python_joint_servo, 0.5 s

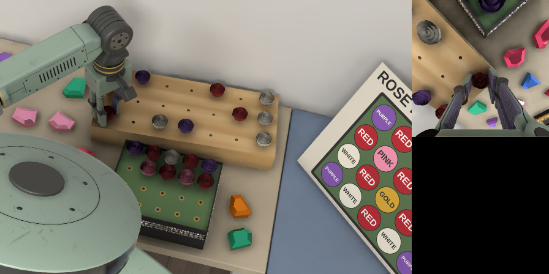R joints -87 101 78 106 76 98 88, 623 257 80, 0 0 -100, -95 31 0, 31. Torso joints 535. Base. Camera -137 -300 1261, 56 23 -79, 54 -83 13
arm.servo_j([-1.520, 1.756, 1.369, 1.843, 1.334, 1.710, 1.530])
arm.gripper.move(0.031)
torso.move(0.535)
base.move(0.000, 0.000, 0.000)

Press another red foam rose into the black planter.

arm.servo_j([-1.518, 1.771, 1.351, 1.831, 1.316, 1.725, 1.533])
arm.gripper.move(0.023)
